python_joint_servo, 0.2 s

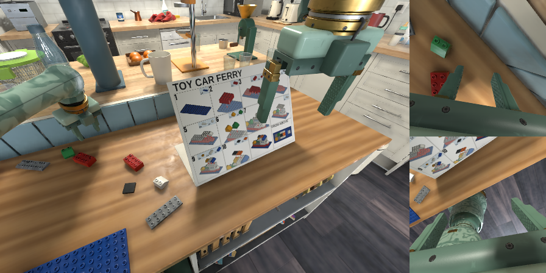R joints 137 50 -86 115 -108 134 -160, 416 -213 281, 0 0 -100, 0 -100 0, 110. L joints 101 28 -83 53 101 -105 106, 714 310 61, 19 21 -96, 74 -67 0, 49. Torso joints 199. Base. Head -11 42. Camera 213 -15 437, 73 -14 -67, -18 -98 0
right.servo_j([2.396, 0.869, -1.508, 2.005, -1.885, 2.343, -2.784])
right.gripper.move(0.110)
left.servo_j([1.756, 0.488, -1.452, 0.933, 1.770, -1.833, 1.856])
left.gripper.move(0.049)
torso.move(0.199)
base.move(0.000, 0.000, 0.000)
head.move(-0.184, 0.740)

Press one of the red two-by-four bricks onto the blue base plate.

right.servo_j([2.397, 0.868, -1.507, 2.006, -1.884, 2.343, -2.782])
left.servo_j([1.761, 0.573, -1.466, 1.090, 1.807, -1.883, 1.991])
